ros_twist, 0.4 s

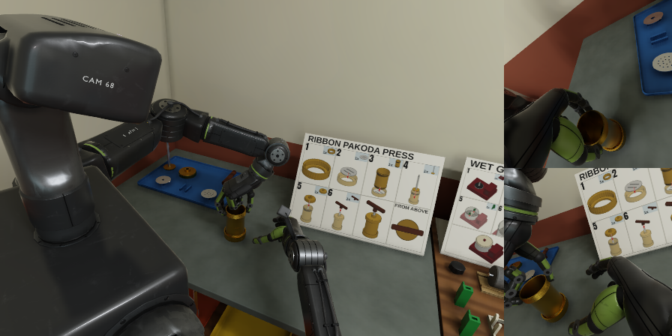R 490 98 78, -13 81 -57, 99 16 0, 86, tips 15 -3 124, 23 97 126, 6 98 126, -10 40 66, -21 39 59. L 464 210 100, 0 -1 -100, 84 -54 0, 54, tips 14 -12 124, 24 -82 125, 6 -82 125, -10 -43 56, -22 -42 51. Base. Camera -16 -346 669, 60 62 -50, 74 -67 5

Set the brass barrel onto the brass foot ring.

right_twist: {linear: {x: 0.000, y: 0.001, z: 0.000}, angular: {x: 0.00, y: 0.00, z: 0.00}}
right_gripper: {position: 0.086}
right_thumb: {thumb_x: 0.000, thumb_y: 0.000, thumb_z: 0.000}
right_index: {index_x: 0.000, index_y: 0.000, index_z: 0.000}
right_middle: {middle_x: 0.000, middle_y: 0.000, middle_z: 0.000}
right_ring: {ring_x: 0.000, ring_y: 0.000, ring_z: 0.000}
right_little: {little_x: 0.000, little_y: 0.000, little_z: 0.000}
left_twist: {linear: {x: 0.000, y: -0.001, z: -0.003}, angular: {x: 0.00, y: 0.00, z: 0.00}}
left_gripper: {position: 0.062}
left_thumb: {thumb_x: -0.004, thumb_y: 0.082, thumb_z: 0.015}
left_index: {index_x: 0.003, index_y: -0.052, index_z: 0.005}
left_middle: {middle_x: -0.001, middle_y: -0.046, middle_z: 0.007}
left_ring: {ring_x: 0.000, ring_y: 0.000, ring_z: 0.000}
left_little: {little_x: 0.000, little_y: 0.000, little_z: 0.000}
cmd_vel: {linear: {x: 0.000, y: 0.000}, angular: {z: 0.000}}
